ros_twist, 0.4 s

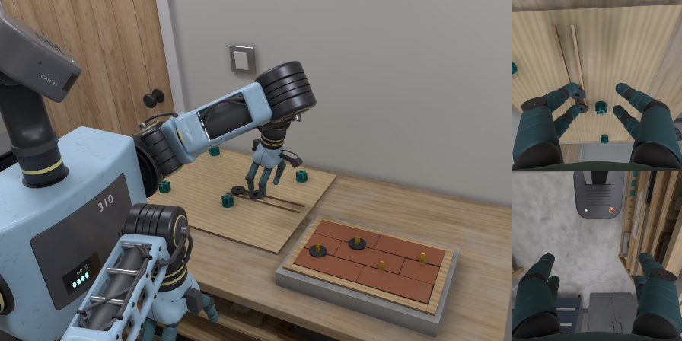R 284 -20 212, 0 0 -100, 0 100 0, 112, tips 19 -66 131, 19 66 131, -19 66 131, -19 -66 131. L 113 573 107, -23 1 -97, -6 -100 1, 50, tips 19 33 131, 19 -33 131, -19 -33 131, -19 33 131. Base. Camera 676 -406 832, -44 73 -52, 88 47 -7

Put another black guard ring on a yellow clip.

right_twist: {linear: {x: 0.000, y: 0.000, z: 0.000}, angular: {x: 0.00, y: 0.00, z: 0.00}}
right_gripper: {position: 0.112}
right_thumb: {thumb_x: 0.000, thumb_y: 0.000, thumb_z: 0.000}
right_index: {index_x: 0.000, index_y: 0.000, index_z: 0.000}
right_middle: {middle_x: 0.000, middle_y: 0.000, middle_z: 0.000}
right_ring: {ring_x: 0.000, ring_y: 0.000, ring_z: 0.000}
left_twist: {linear: {x: -0.139, y: 0.093, z: -0.062}, angular: {x: -0.02, y: 0.00, z: 0.07}}
left_gripper: {position: 0.051}
left_thumb: {thumb_x: 0.000, thumb_y: 0.000, thumb_z: 0.000}
left_index: {index_x: 0.000, index_y: 0.000, index_z: 0.000}
left_middle: {middle_x: 0.000, middle_y: 0.000, middle_z: 0.000}
left_ring: {ring_x: 0.000, ring_y: 0.000, ring_z: 0.000}
cmd_vel: {linear: {x: 0.000, y: 0.000}, angular: {z: 0.000}}
